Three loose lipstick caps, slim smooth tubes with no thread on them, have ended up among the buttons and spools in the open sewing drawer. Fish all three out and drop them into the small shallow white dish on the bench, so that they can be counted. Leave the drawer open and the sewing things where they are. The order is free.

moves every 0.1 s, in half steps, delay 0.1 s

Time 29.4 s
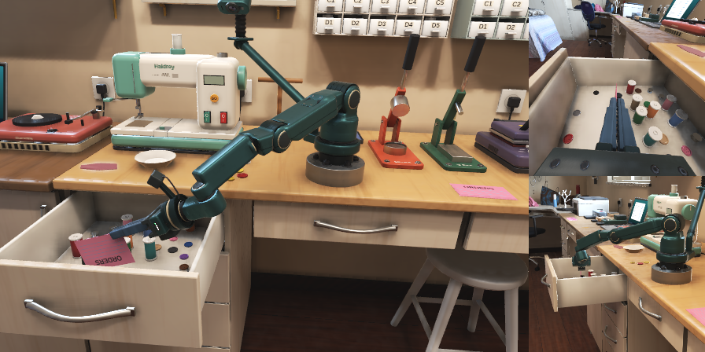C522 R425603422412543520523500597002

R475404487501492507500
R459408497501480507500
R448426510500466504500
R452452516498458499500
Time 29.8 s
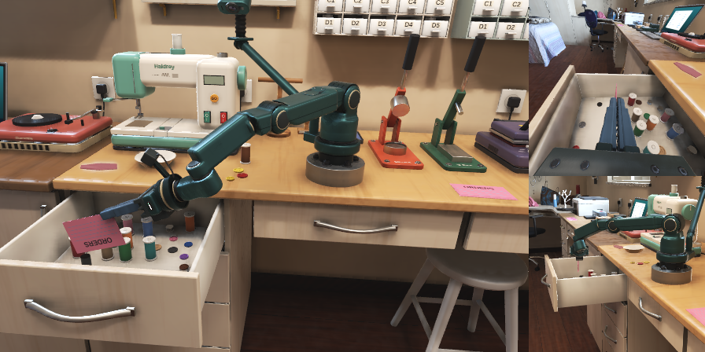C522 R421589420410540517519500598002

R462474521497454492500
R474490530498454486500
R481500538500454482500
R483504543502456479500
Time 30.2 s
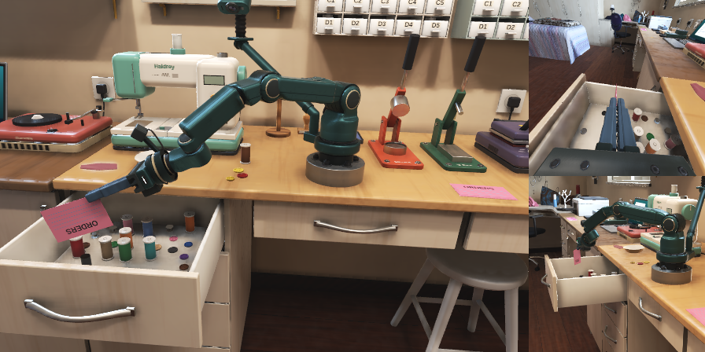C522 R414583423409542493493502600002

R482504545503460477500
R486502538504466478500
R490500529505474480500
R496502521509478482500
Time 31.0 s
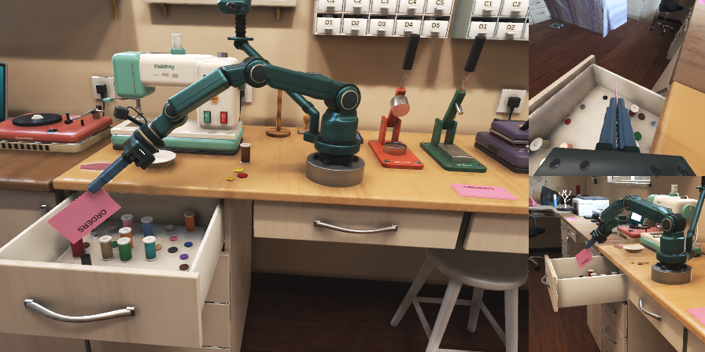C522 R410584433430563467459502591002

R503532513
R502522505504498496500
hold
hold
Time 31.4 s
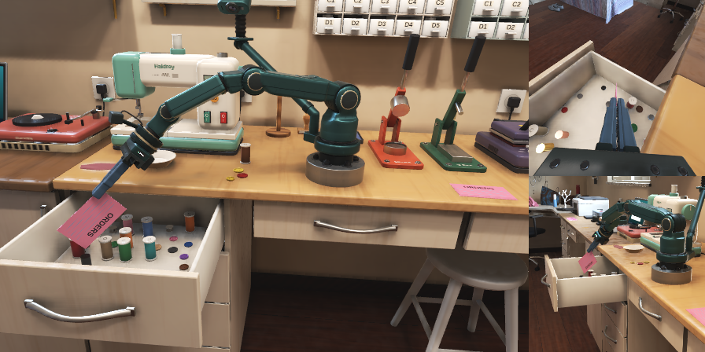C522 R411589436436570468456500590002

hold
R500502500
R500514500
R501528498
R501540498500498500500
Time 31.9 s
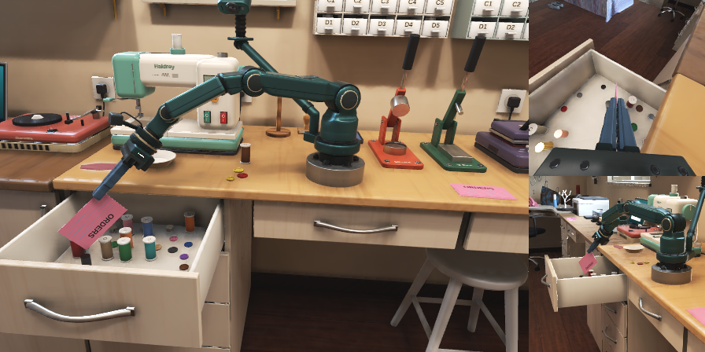C522 R411590436436570469456500590002

R502544496
R501540498
R501536498500498500500
R500526500500494500500
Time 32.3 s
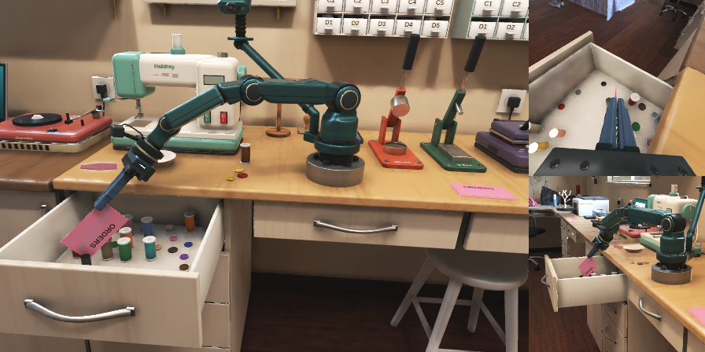C522 R411596436437570468455500589002

R502518501500488500500
R503510499500478500500
R504504496499470502500
R508500488496466503500
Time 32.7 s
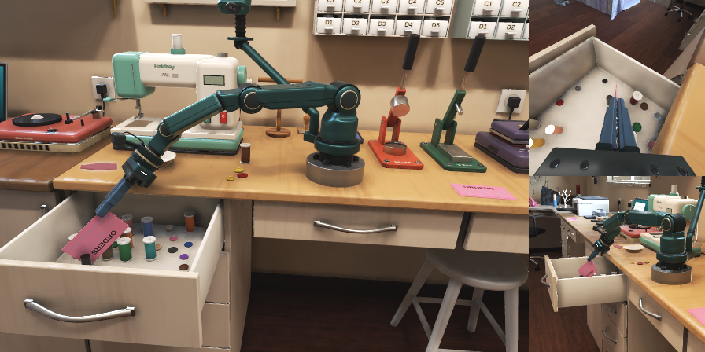C522 R411600436439570464450500586002

R513494482496464504500
R521496475496464504500
R527498473496466504500
R532500471496468504500
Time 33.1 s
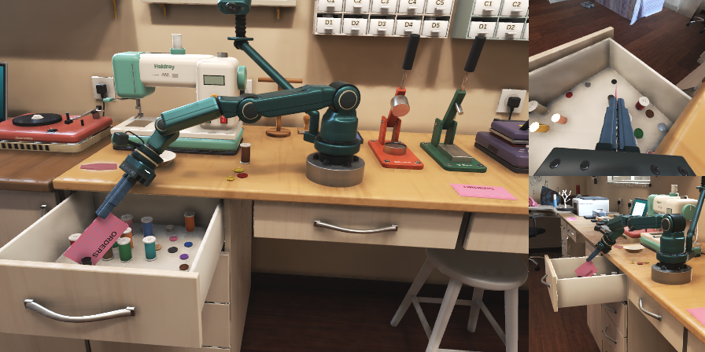C522 R413600433446568451433500575002

R534500472496468504500
R536500473496468503500
R538502474496470503500
R539502475497470501500
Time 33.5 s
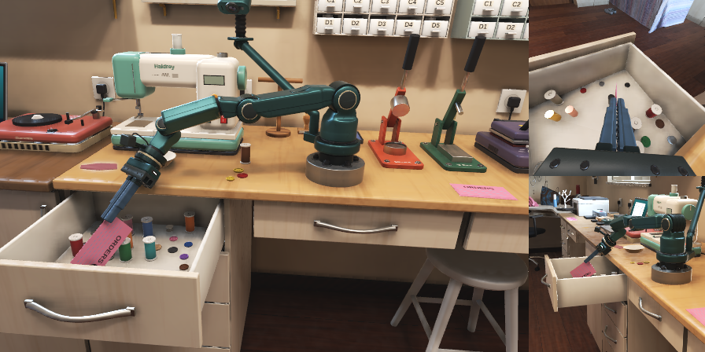C522 R419600429454566440421500561002

R541502476497470501500
R542502479497470501500
R541502480497472501500
R537500485497476501500
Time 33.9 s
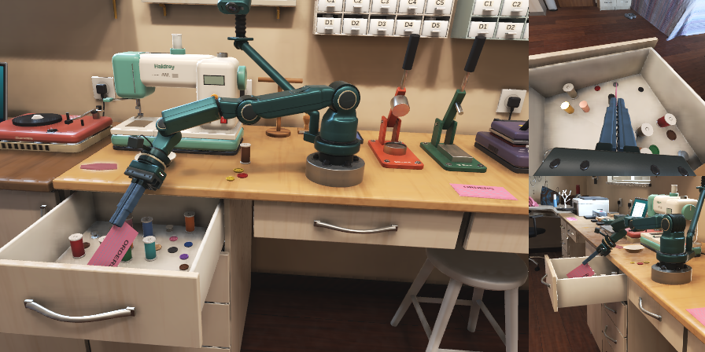C522 R425600424465565432411500546002

R528496489497482501500
R512484499497490501500
R496466507495496502500
R488446510495498502500
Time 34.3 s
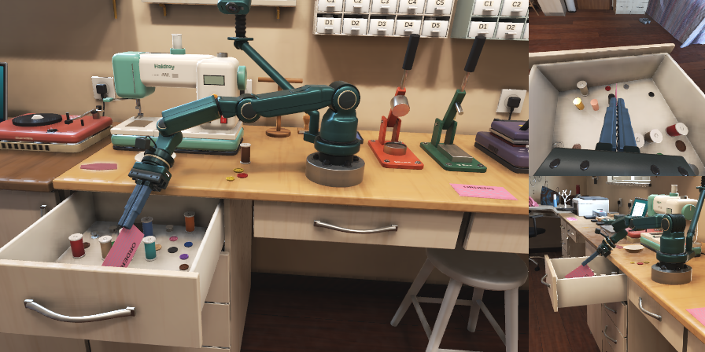C522 R430600422472563428407500536002

R488432510495498502500
R494432508495498502500
R497438505
R499460502
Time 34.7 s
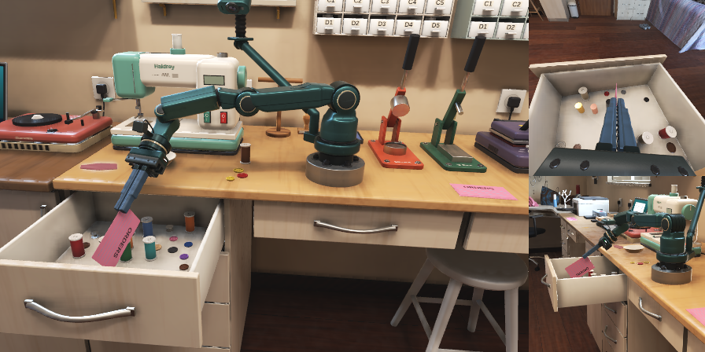C522 R428590424472561426406500535002

R500480500
hold
hold
hold
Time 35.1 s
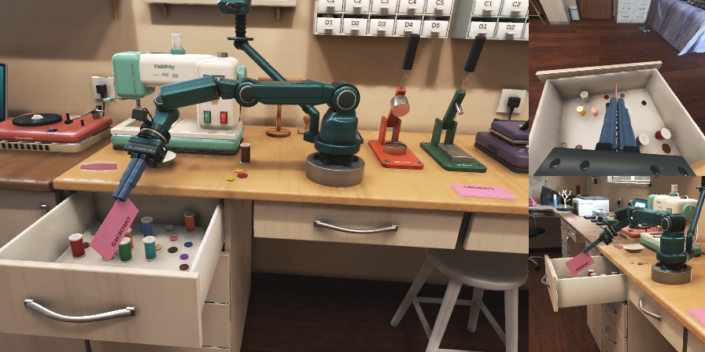C522 R428585424472560425406500534002

R519488498501496494500
R542474496504492488500
R573456496504488479500
R597444497504486473500
R617434498504484470500
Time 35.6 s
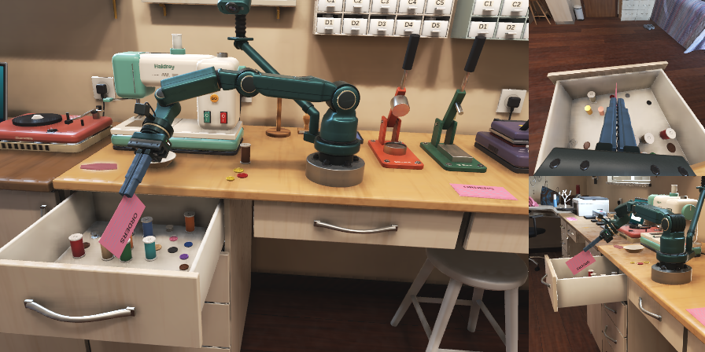C522 R434581424478562425405505531002

R629430497504484469500
R635430498503484468500
R639432500503484468500
R642434502500482469500
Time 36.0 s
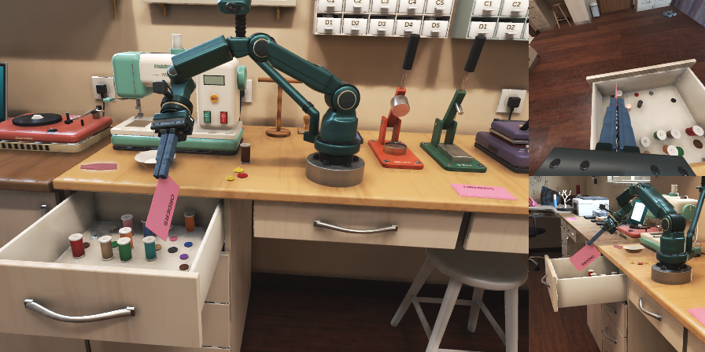C522 R454570424495566425405520524002

R643436500500482469500
R645440501500482469500
R645442501501482467500
R647444502502480465500
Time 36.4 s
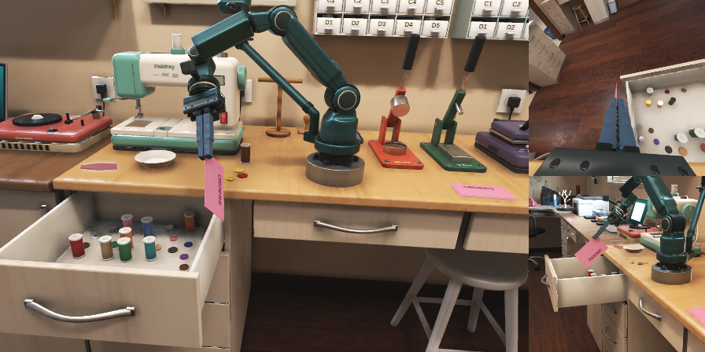C522 R477559424513566426408536515002

R649446501501478462500
R649452501502474461500
R647456502503472459500
R638464502504468460500
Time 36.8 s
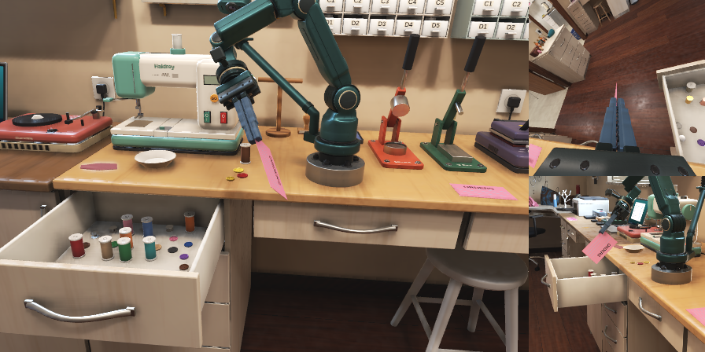C522 R502550424534561429416553506002

R627470501506466461500
R614482499508464462500
R605490496508464462500
R597500495509462464500
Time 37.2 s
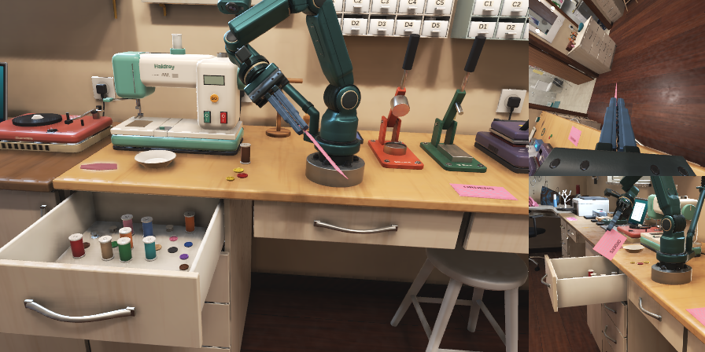C522 R524545424559553439429571494002

R589508496508462466500
R585516496510460467500
R581522496511460470500
R581530496511460470500
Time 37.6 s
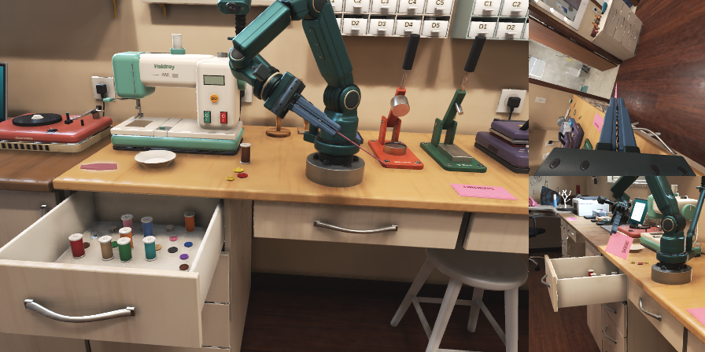C522 R539546423580542457448584484002

R580536497512462472500
R582544501514462471500
R582550505515462474500
R586558512515460474500
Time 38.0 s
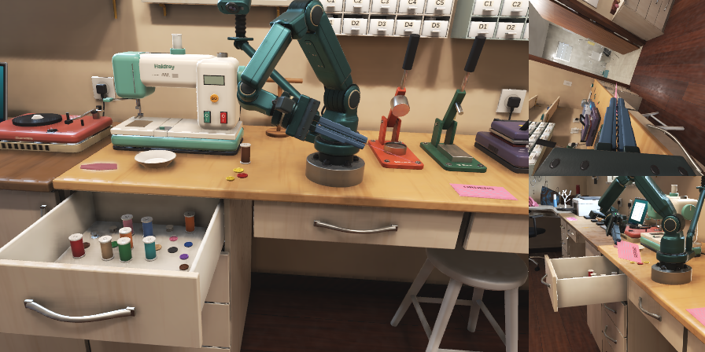C522 R553552423594529480467592480002

R589564518517460475500
R595574530520460479500
R597580538521462479500
R596584550521464484500
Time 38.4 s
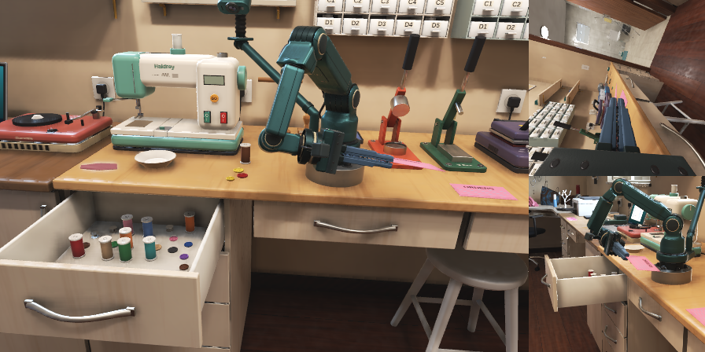C522 R568562425599515505486598484002

R591586559521466486500
R581584561519470489500
R568580556515476492500
R548570542511484496500
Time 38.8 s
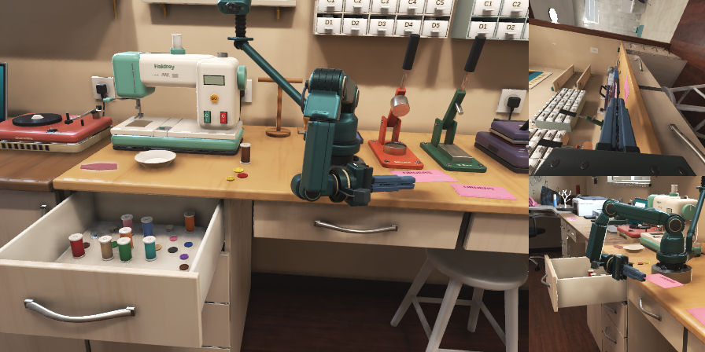C522 R584576434596503527498600495002

R531558527
R516544513
R507530504
R503518499
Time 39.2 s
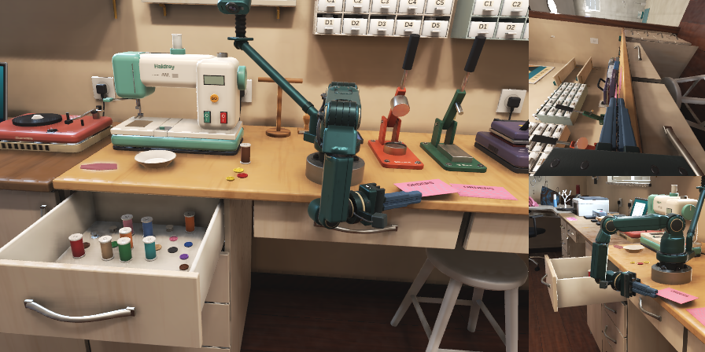C522 R590586440594499534501600500002

R500508500499500502523
R500504500
hold
hold
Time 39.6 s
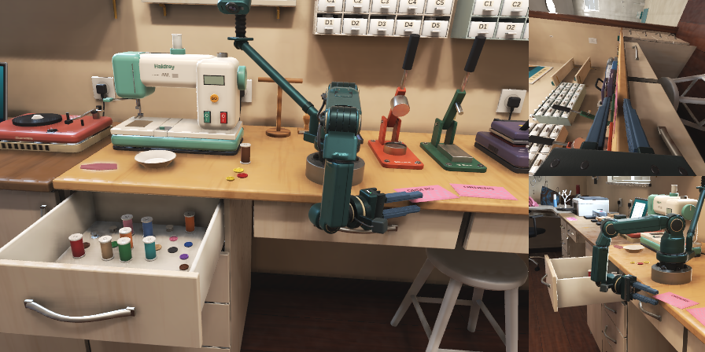C522 R591589440594500534500600500025

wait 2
R474498494499502502500
R449500486496506503500
R430502470490516506500
R429506458483524512500
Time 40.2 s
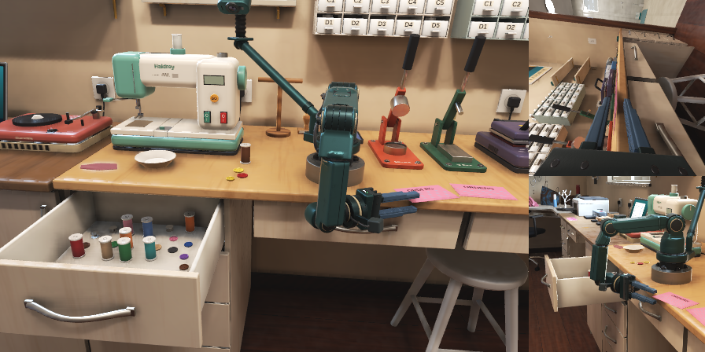C522 R587589439595501533499600499025

R436508450479532516500
R442510446477534520500
R445510445476536521500
R444512447478534522500
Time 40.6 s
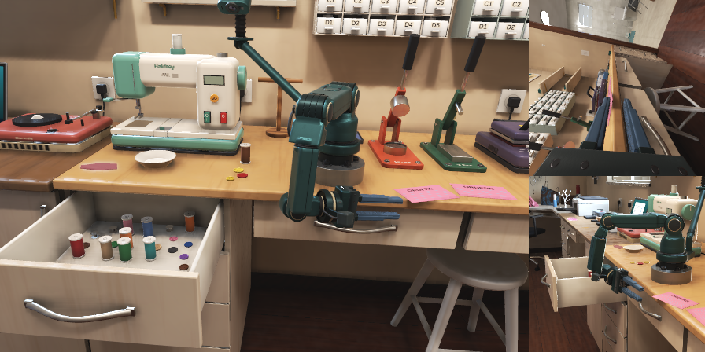C522 R576590432598511516490599489025

R440512450479534525500
R437512453480534526503
R431510454480536526500
R425510458482534527500
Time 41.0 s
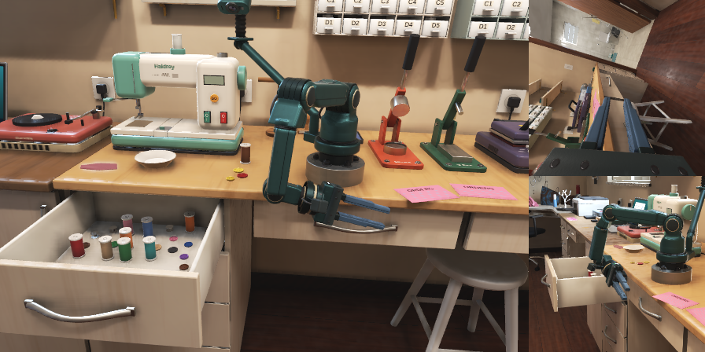C522 R566592423596526494474594480028

R419510461483534530500
R413510463487534531500
R406510469488534532500
R402508473490534533503
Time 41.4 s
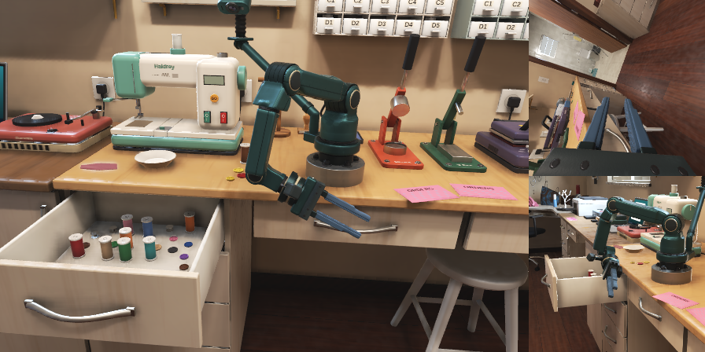C522 R553594416588539472454586478028

R393508478492534534500
R386506483494534535500
R375504487496532534500
R367500489498532535500
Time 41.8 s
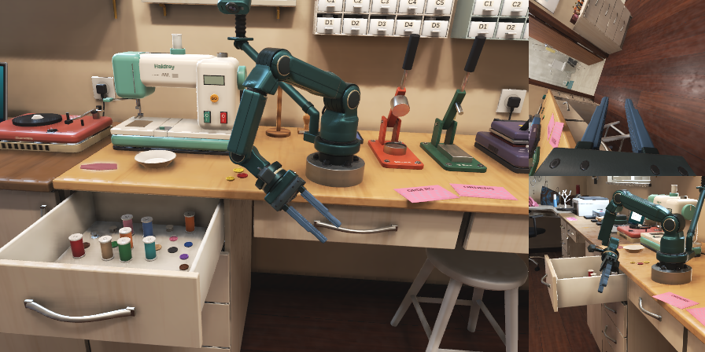C522 R536595412571553454435575485031

R360498490501530534500
R355494490502530532500
R352494488502530532500
R351492486502530532500
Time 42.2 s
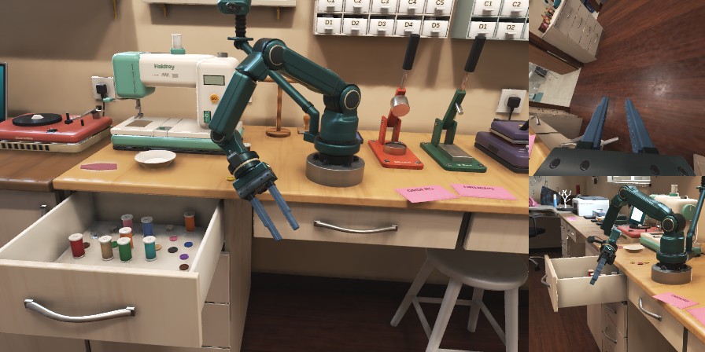C522 R513595410551565443420560498031

R353494480499530533500
R355498477496530534500
R361502473494530535500
R368508474493532537500
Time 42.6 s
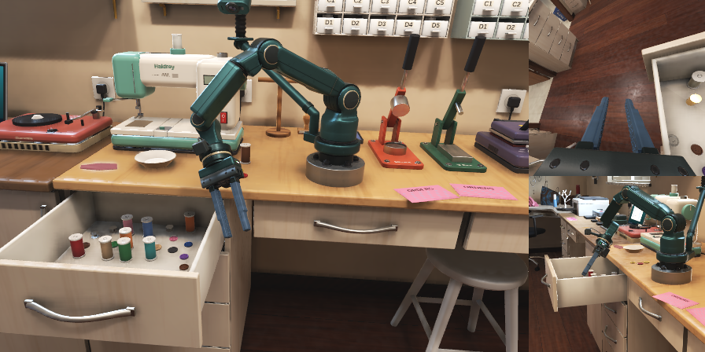C522 R488594407528572436411545512031

R377514478491532536500
R382522486493532537500
R386530496494534535500
R390540505498534535500
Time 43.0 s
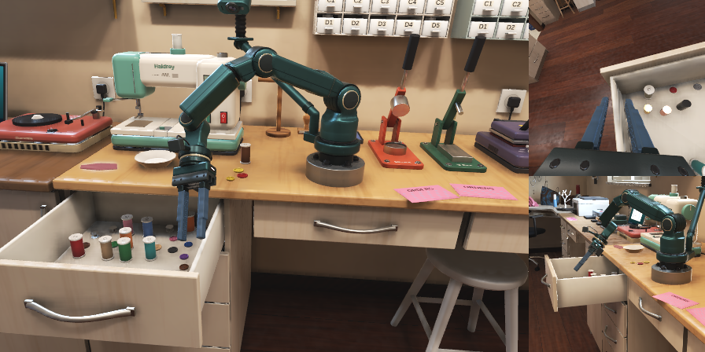C522 R467595404501572430408527527031

R398556516501536534500
R408570523506534532500
R427580526508530524500
R447580525509522518500
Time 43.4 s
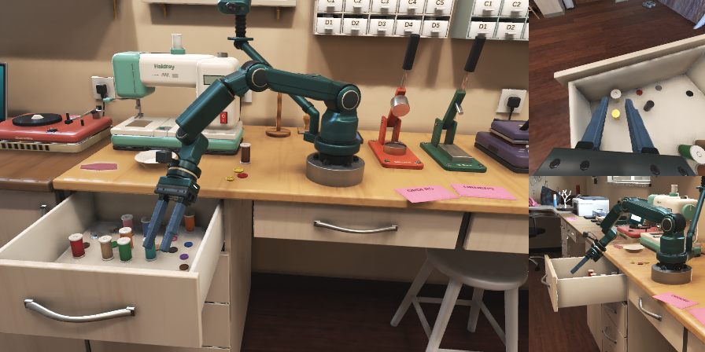C522 R449603406474569433411510545031

R468572515506516510500
R485558508
R495536502504504502500
hold
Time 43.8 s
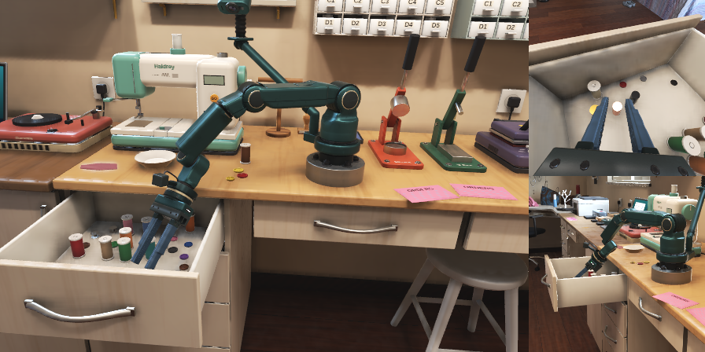C522 R442615409461569439416501554031

hold
hold
R500500500
hold
R498506499
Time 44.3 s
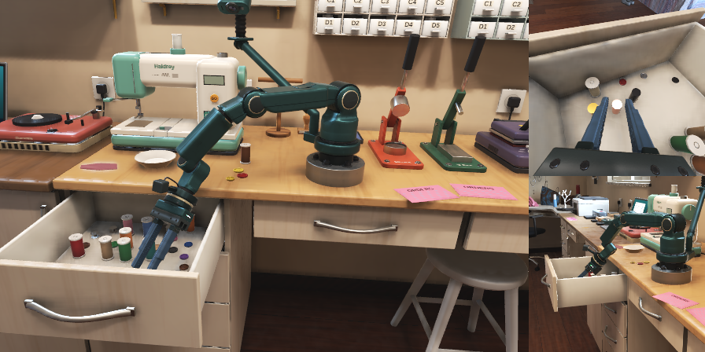C522 R442618409461570440416500554031

R497518496
R496530496
R494536495
R494532495
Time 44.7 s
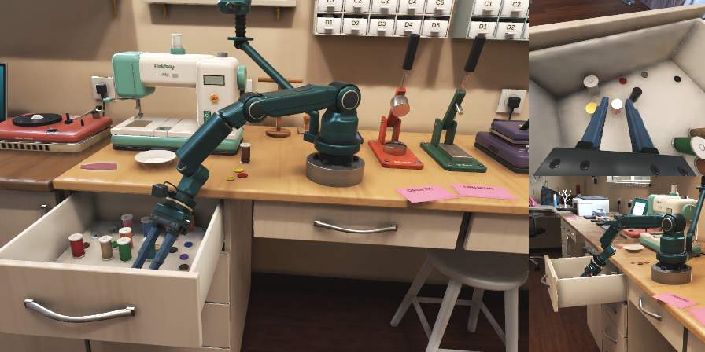C522 R441621408461570440416500554031

R496526496
R497518496
R499510497499502502500
hold
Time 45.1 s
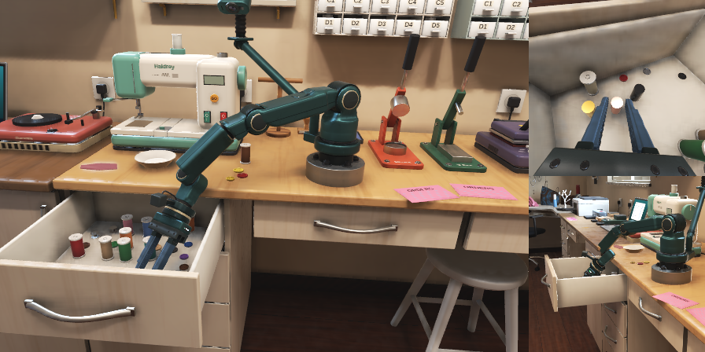C522 R440625408461570440416500554031

hold
R500500500500500500497
hold
R500500500500500500497
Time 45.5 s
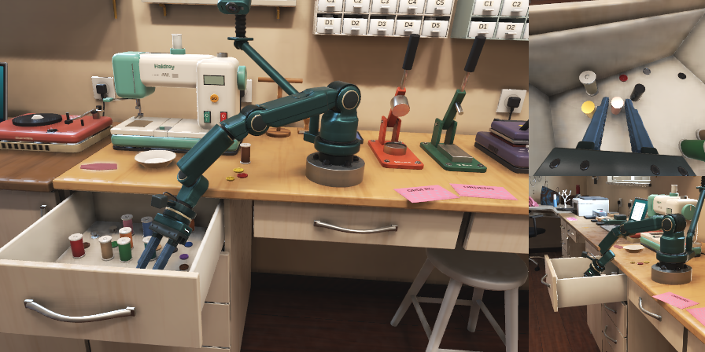C522 R440625408460569440417500555028

R500500500500500500497
R500500500500500500497
R500500500500500500497
R500500500500500500497
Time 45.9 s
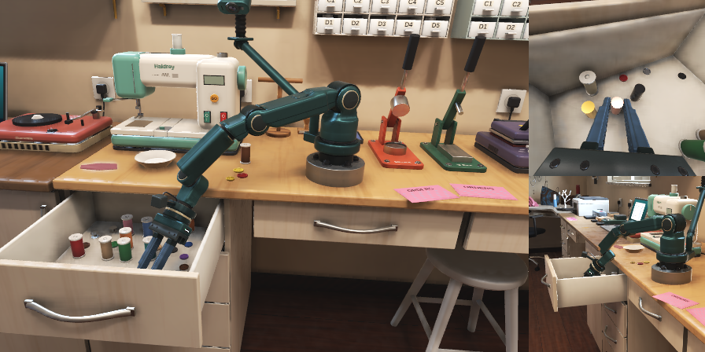C522 R440625408460569440416500555022

R500500500500500500497
hold
R500500500500500500497
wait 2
R500478504501500498500
R499452511
R493418523501504498500
